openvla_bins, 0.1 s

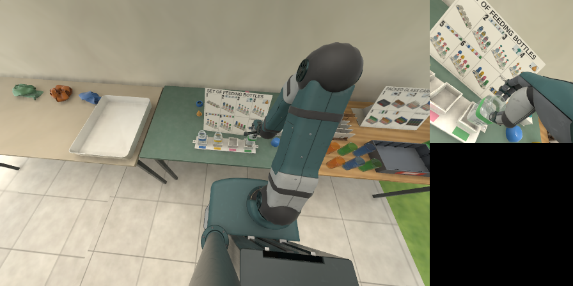R 234 -60 860, 0 46 89, 16 -88 46, 35, tips 14 22 124, 24 72 125, 5 73 125. Base. Camera 903, 0 -47 -88

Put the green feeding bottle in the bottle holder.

128 128 128 128 128 128 54 128 128 128 128 128 128 128 128 128 128 128 128
